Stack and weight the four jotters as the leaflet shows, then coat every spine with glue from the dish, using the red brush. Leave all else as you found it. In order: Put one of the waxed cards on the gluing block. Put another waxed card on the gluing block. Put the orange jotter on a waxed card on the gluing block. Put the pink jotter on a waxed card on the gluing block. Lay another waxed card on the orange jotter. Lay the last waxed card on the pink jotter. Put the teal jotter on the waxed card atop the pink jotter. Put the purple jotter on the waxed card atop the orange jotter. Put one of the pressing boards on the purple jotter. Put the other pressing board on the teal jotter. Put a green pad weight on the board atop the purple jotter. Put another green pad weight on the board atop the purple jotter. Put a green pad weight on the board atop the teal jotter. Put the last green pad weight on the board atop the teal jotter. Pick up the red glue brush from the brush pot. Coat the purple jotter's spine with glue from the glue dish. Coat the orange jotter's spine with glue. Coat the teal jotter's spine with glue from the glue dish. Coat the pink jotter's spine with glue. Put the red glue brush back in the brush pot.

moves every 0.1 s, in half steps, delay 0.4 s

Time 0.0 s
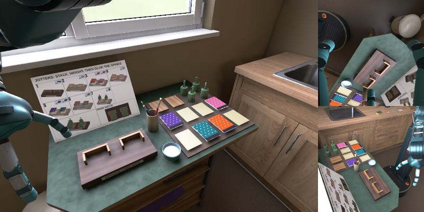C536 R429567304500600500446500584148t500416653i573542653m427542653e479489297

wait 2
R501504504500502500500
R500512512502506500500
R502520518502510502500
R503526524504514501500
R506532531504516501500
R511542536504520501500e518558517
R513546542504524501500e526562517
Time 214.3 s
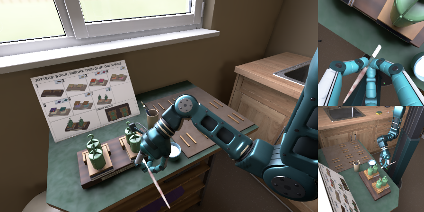C536 R486617330475597496583523551001t500486652i504502652m494504652e566577302

R495508505503496504500
R500500500
hold
hold
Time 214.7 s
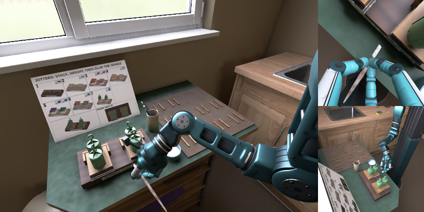C536 R480625330464593508570521568001t500486652i504502652m494504652e569576301

hold
R493502516
R486504529498502498500
R487502529
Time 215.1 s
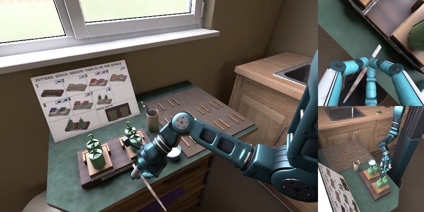C536 R480625330463593508569522569001t500486652i504502652m494504652e569576301

R495500517
R513500514
R526498517
R535498522
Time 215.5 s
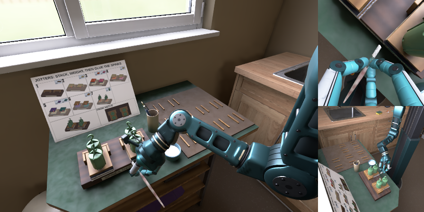C536 R478626334463593507570522568001t500486652i504502652m494504652e566577303

R537500523
R537502521
R535500522
R535500522
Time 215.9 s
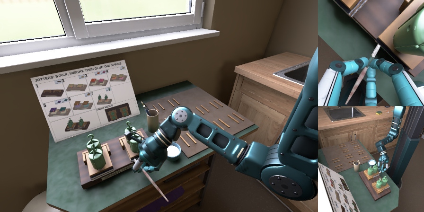C536 R482626337463593507569522568001t500486652i504502652m494504652e565577303

R535500522
R535500522
R527500513
R490502480
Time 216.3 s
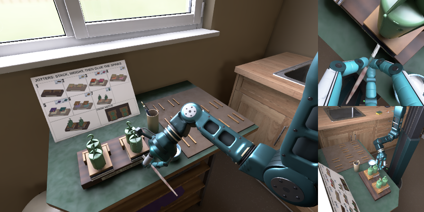C536 R489626341463593507569523568001t500486652i504502652m494504652e566577300

R448502445
R417502443
R411500463
R438500486
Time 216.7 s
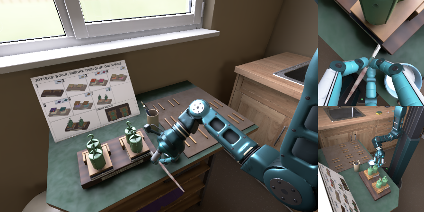C536 R495626344463593507570522568001t500486652i504502652m494504652e565576297

R476500503
R511500512
R528498519
R535498522
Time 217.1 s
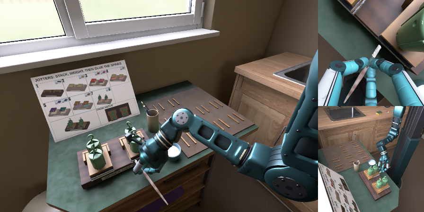C536 R479626335464593508570521568001t500486652i504502652m494504652e566577302

R535500522
R535502522
R535500522
R535500522
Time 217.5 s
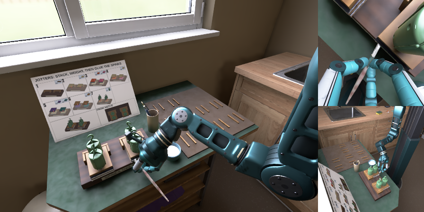C536 R482626337463593507570522568001t500486652i504502652m494504652e565577303

R535500522
R535500520
R527500513
R490500480
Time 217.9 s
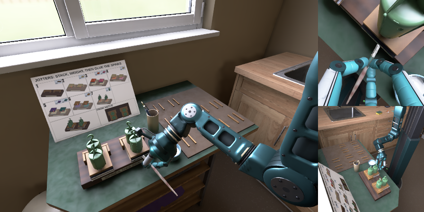C536 R489626341463593507569522568001t500486652i504502652m494504652e566577300

R448500445
R417500443
R411498463
R438498486
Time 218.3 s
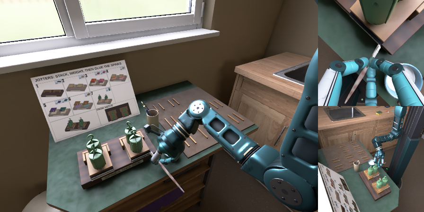C536 R495626344463593507570522568001t500486652i504502652m494504652e565576297

R476500503
R509500513
R526498517
R535498522
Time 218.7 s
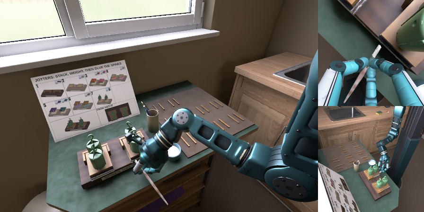C536 R479626335464593508570521568001t500486652i504502652m494504652e566577302

R537500523
R537500521
R535500522
R535500522
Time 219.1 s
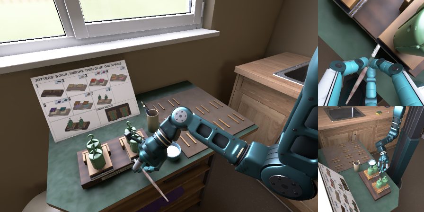C536 R482626337463593507570522568001t500486652i504502652m494504652e565577303

R535500522
R535500520
R527502513
R490502480
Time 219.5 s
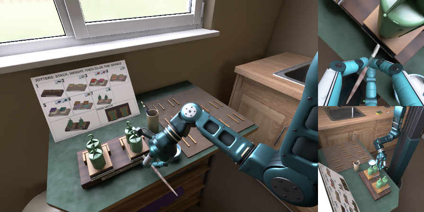C536 R489626341463593507569522568001t500486652i504502652m494504652e566577300

R454500446
R457500449
hold
hold
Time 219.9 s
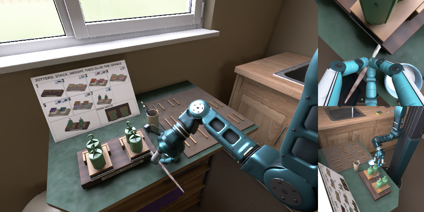C536 R495626344463593507570522568001t500486652i504502652m494504652e565576297

hold
R460500492
R425500484
R437498490
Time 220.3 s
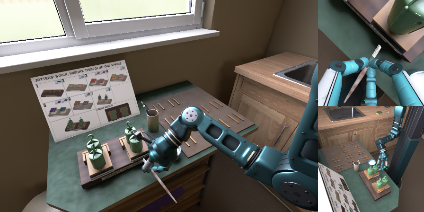C536 R489626337464593507570522568001t500486652i504502652m494504652e569576298

R476498503
R511500512
R528498519
R535498522
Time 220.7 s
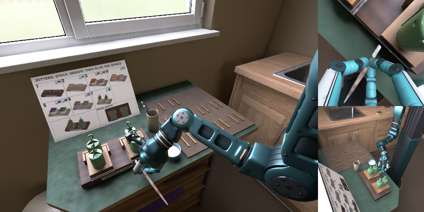C536 R479626335464593507570522568001t500486652i504502652m494504652e566577302

R535500522
R535502522
R535502522
R537500521
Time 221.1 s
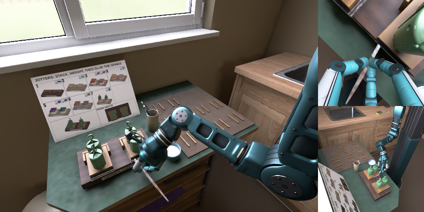C536 R482626337463593507570522568001t500486652i504502652m494504652e565577303

R537500521
R535500522
R527500513
R489500478
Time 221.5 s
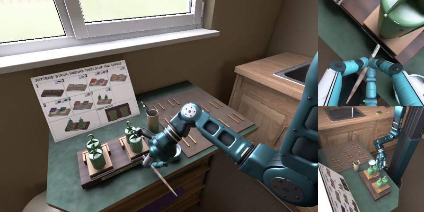C536 R489626341463593507569522568001t500486652i504502652m494504652e566577300

R446502444
R417510443
R409514463
R436512486
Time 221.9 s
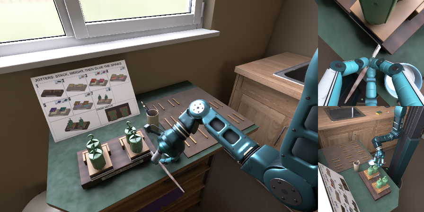C536 R495626344463593507570522568001t500486652i504502652m494504652e565576297

R474506503
R509500513
R528498517
R536498519
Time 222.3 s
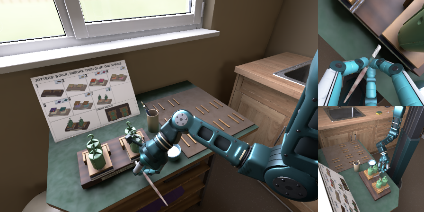C536 R479628335464593508570521568001t500486652i504502652m494504652e566577302

R537500521
R535502522
R535502522
R535500520
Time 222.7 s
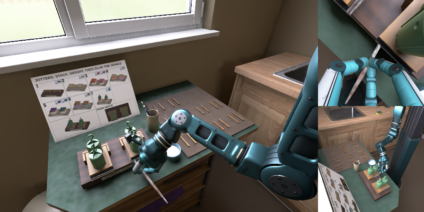C536 R482628337464593507570522568001t500486652i504502652m494504652e565577303

R536500517
R536500517
R527500513
R490500480
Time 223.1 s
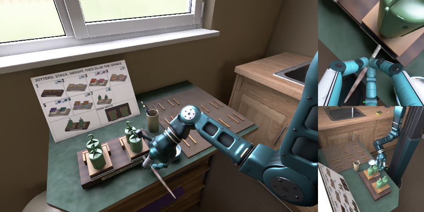C536 R489628341463593507570522568001t500486652i504502652m494504652e566577300

R446500446
R417502441
R409500463
R436500488
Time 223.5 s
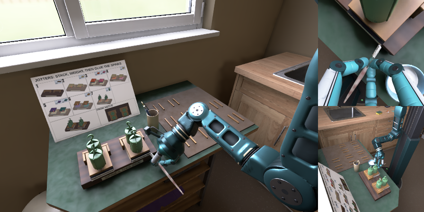C536 R495628344463593507570522568001t500486652i504502652m494504652e565576297

R475500505
R511500512
R528498517
R535498520
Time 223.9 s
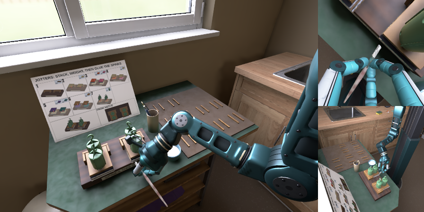C536 R479628335464593508570521568001t500486652i504502652m494504652e566577302

R537500521
R537502521
R535502522
R535500520
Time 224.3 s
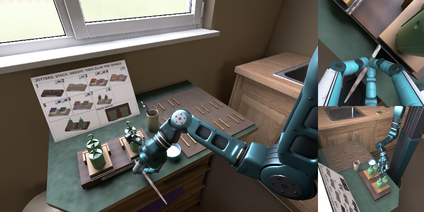C536 R481628337463593507570522568001t500486652i504502652m494504652e565577303

R535500520
R535500520
R527500513
R490500480
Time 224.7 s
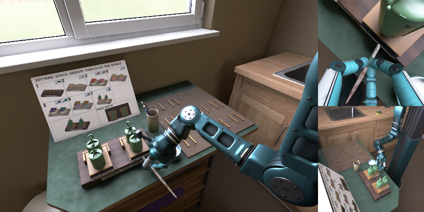C536 R489628341463593507569522568001t500486652i504502652m494504652e566577300

R454500446
R457500449
hold
R497500496
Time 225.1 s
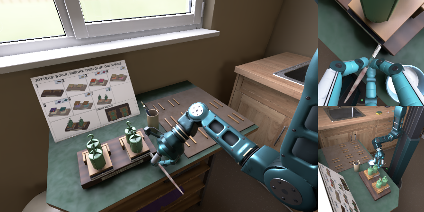C536 R495628344463593507570522568001t500486652i504502652m494504652e565576297

hold
R494500499
R460500492
R428500486
